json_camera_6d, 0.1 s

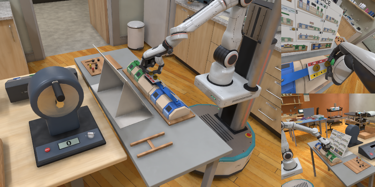R 59 -112 1409, -3 83 56, -94 -20 26, 3, tips 16 49 153, 26 83 156, 9 64 89, -15 61 79, -31 60 72. Base. Camera 825, 2 -81 -59
{"arm": {"position": [0.059, -0.112, 1.409], "rotation": [-0.326, 0.523, -0.787, -0.945, -0.203, 0.257], "gripper": 0.003, "thumb": [0.016, 0.049, 0.153], "index": [0.026, 0.083, 0.156], "middle": [0.009, 0.064, 0.089], "ring": [-0.015, 0.061, 0.079], "little": [-0.031, 0.060, 0.072]}, "base": [0.000, 0.000, 0.000]}

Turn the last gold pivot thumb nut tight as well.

{"arm": {"position": [0.060, -0.110, 1.407], "rotation": [-0.416, 0.511, -0.752, -0.909, -0.256, 0.328], "gripper": 0.000, "thumb": [0.026, 0.059, 0.149], "index": [0.028, 0.071, 0.150], "middle": [0.009, 0.064, 0.089], "ring": [-0.014, 0.060, 0.079], "little": [-0.030, 0.059, 0.072]}, "base": [0.000, 0.000, 0.000]}
